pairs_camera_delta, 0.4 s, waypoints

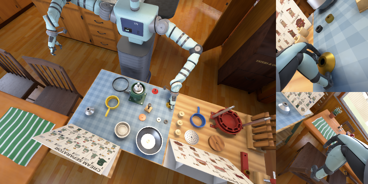R -596 -299 918, -3 47 88, -33 83 -45, 38, tips 13 5 96, 12 74 97, 5 37 62. L 272 111 1049, -4 47 88, -1 -88 47, 34, tips 13 -7 93, 13 -72 93, 5 -36 63. Base. Camera 970, 3 -47 -88

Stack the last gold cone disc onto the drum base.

R: position x=+0 y=+1 z=+0 rotation rx=+0.0 ry=+0.1 rz=+0.0 grip=-1 thumb thumb_x=+1 thumb_y=+1 thumb_z=-1 index index_x=+0 index_y=+0 index_z=-1 middle middle_x=+0 middle_y=+0 middle_z=+0 | L: position x=+0 y=+2 z=+4 rotation rx=+0.2 ry=+0.0 rz=+0.0 grip=-8 thumb thumb_x=+1 thumb_y=-6 thumb_z=-2 index index_x=+0 index_y=+5 index_z=-2 middle middle_x=+0 middle_y=+0 middle_z=+0 | base forward=+0 left=+0 turn_left=+0.0
